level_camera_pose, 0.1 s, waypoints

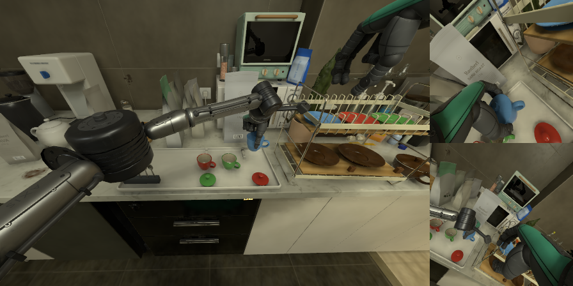R 249 64 280, -1 99 17, 0 -17 99, 30, tips 15 24 124, 23 69 125, 7 69 125, -10 40 66, -21 39 60. L 155 312 450, 0 100 0, -13 0 -99, 53, tips 15 -12 124, 24 -79 125, 6 -80 125, -10 -43 56, -22 -41 51. Base. Head 0 30. Camera 468, 0 59 81, 100 0 0
R562516320499599517500483599030t500500500i500500500m500500500r500500500l500500500 L539578363500600500487500401053t500500500i500500500m500500500r500500500l500500500 B500500500 E500500

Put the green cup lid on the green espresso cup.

R562516320500599516500484599030t499500500i500501500r500500499l501500500 L519563355500600500478500402039t501477496i499512498m500512497r500499500 E503504
